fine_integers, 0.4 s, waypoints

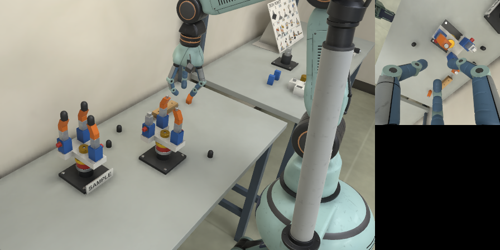R 380 38 1078, 0 0 -100, 99 12 0, 42, tips 0 -29 146, 25 14 147, -25 14 146. Base. Camera -138 848 1609, 43 -70 -57, -81 -58 11
37955,3809,107755,-20782,-23520,-43,4180,0,-2878,14646,2529,1417,14706,-2511,1439,14644,0,0,0

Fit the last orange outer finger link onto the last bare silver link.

44073,-7914,101647,-14766,-27709,77,4169,0,-2859,14648,2436,1414,14694,-2511,1458,14627,1,6,0
